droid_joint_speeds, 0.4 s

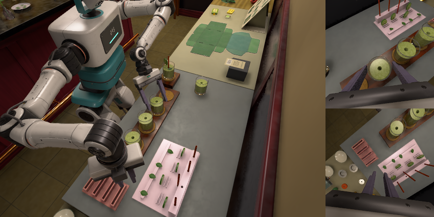R joints 99 82 -82 81 -91 107 -123, 397 -572 187, 0 0 -100, 85 53 0, 28. L joints 102 -2 -108 109 64 -61 83, 382 -146 73, 38 -32 -87, -64 -77 0, 91. Torso joints 322. Camera 563 -727 760, -16 62 -77, 97 22 -3

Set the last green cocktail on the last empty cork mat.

[0.00, 0.00, 0.00, 0.00, 0.00, 0.00, 0.00, 0.78, 0.19, 0.08, 0.22, 0.04, 0.30, -0.10, -0.16, 0.29, 0.000]
